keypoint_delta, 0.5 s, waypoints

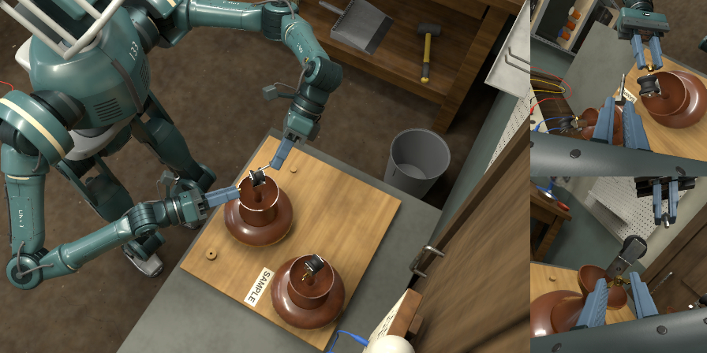R -79 1149 552, 94 0 33, 21 -77 -61, 30. L 22 1036 571, -44 69 -58, 4 65 75, 12. Camera 1365, 0 89 46, 100 0 0

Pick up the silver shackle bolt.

R499500500502493494499506504 L563598536453440474463453494
